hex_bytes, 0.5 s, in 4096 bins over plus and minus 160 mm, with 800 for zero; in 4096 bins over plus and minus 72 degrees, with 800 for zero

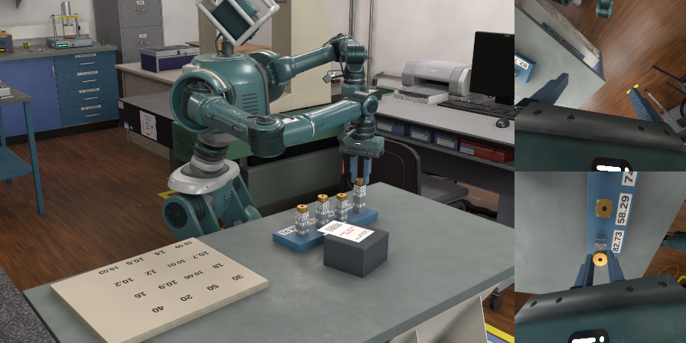R 273 553 1560, 0 100 1, -86 0 51, 23. L 297 469 1877, 0 100 0, 41 0 91, 110. Base. Camera 678, 0 32 95, 100 1 0

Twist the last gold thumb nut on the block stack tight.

7FF7FF8007F9806700A5D800800800800800800000800800800
